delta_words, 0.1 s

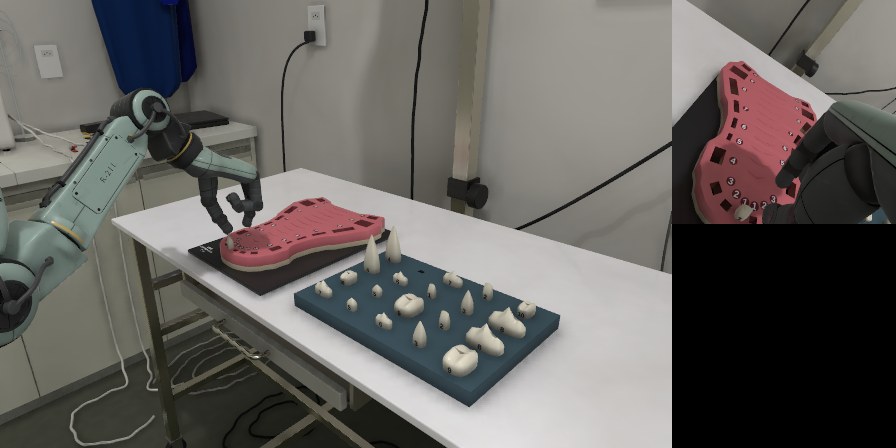R -193 351 883, 7 100 6, 84 -9 54, 8, tips 20 36 148, 21 75 150, 8 52 89, -13 49 79. Camera 1209, -1 38 93, 100 3 0

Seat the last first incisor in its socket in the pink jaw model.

R right 38 up 10 near 17 tipnear 1 ccw 1 tipleft 1 close 1t500500500i500500500m500500500r500500499
